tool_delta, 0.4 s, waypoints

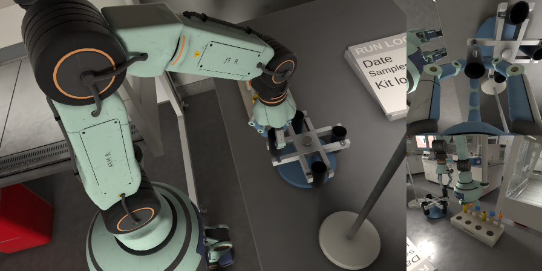R 33 681 435, 0 100 0, 94 0 -35, 33, tips 0 -24 147, 22 13 147, -20 12 146. Base. Camera 874, -18 82 55, 98 22 0

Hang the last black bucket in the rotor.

R500500548500500500485t500510497i488492495m509495496
